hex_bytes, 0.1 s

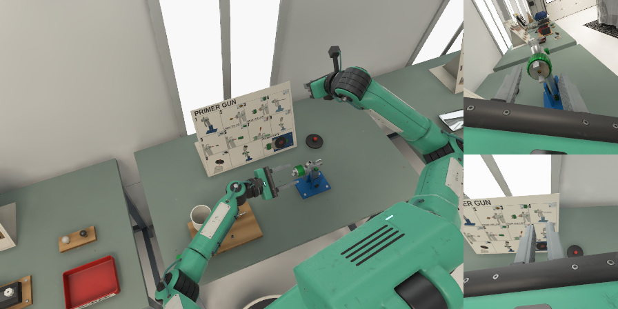R 248 743 757, -32 66 68, 89 -5 46, 15. L 200 1006 569, 93 1 36, 31 49 -81, 53. Base. Camera 1180, -1 84 55, 100 1 0

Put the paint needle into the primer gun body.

7326F783B8957F3714DC88237E975881D7BE7BC846800800800
